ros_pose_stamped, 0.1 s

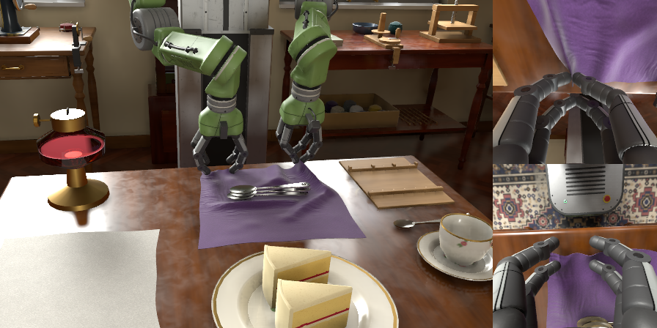R 314 -75 779, -20 1 -98, 3 100 0, 38, tips 18 -27 146, 18 27 147, -18 28 147, -18 -29 147. L 326 100 801, -20 0 -98, -2 -100 0, 0, tips 18 3 147, 18 -12 147, -18 -3 148, -18 7 148. Base. Camera 1274 -225 1247, -88 20 -43, 20 98 3
right_pose: {position: {x: 0.3144, y: -0.0749, z: 0.7793}, orientation: {x: -0.015, y: -0.995, z: -0.002, w: 0.103}}
right_gripper: {position: 0.0379}
right_thumb: {thumb_x: 0.0184, thumb_y: -0.0270, thumb_z: 0.1464}
right_index: {index_x: 0.0184, index_y: 0.0269, index_z: 0.1466}
right_middle: {middle_x: -0.0184, middle_y: 0.0277, middle_z: 0.1466}
right_ring: {ring_x: -0.0184, ring_y: -0.0286, ring_z: 0.1466}
left_pose: {position: {x: 0.3257, y: 0.0995, z: 0.8007}, orientation: {x: -0.995, y: 0.012, z: 0.102, w: 0.000}}
left_gripper: {position: 0.0000}
left_thumb: {thumb_x: 0.0183, thumb_y: 0.0033, thumb_z: 0.1472}
left_index: {index_x: 0.0184, index_y: -0.0121, index_z: 0.1473}
left_middle: {middle_x: -0.0184, middle_y: -0.0032, middle_z: 0.1476}
left_ring: {ring_x: -0.0184, ring_y: 0.0075, ring_z: 0.1478}
base: {forward: 0.0000, left: 0.0000, turn_left: 0.000}

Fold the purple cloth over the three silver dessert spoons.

right_pose: {position: {x: 0.3141, y: -0.0730, z: 0.7791}, orientation: {x: -0.015, y: -0.994, z: -0.001, w: 0.105}}
right_gripper: {position: 0.0301}
right_thumb: {thumb_x: 0.0184, thumb_y: -0.0231, thumb_z: 0.1464}
right_index: {index_x: 0.0184, index_y: 0.0219, index_z: 0.1466}
right_middle: {middle_x: -0.0184, middle_y: 0.0227, middle_z: 0.1466}
right_ring: {ring_x: -0.0184, ring_y: -0.0236, ring_z: 0.1466}
left_pose: {position: {x: 0.3262, y: 0.0995, z: 0.8006}, orientation: {x: -0.995, y: 0.012, z: 0.103, w: 0.000}}
left_thumb: {thumb_x: 0.0182, thumb_y: -0.0080, thumb_z: 0.1419}
left_index: {index_x: 0.0184, index_y: 0.0040, index_z: 0.1410}
left_middle: {middle_x: -0.0184, middle_y: 0.0131, middle_z: 0.1393}
left_ring: {ring_x: -0.0184, ring_y: -0.0091, ring_z: 0.1403}
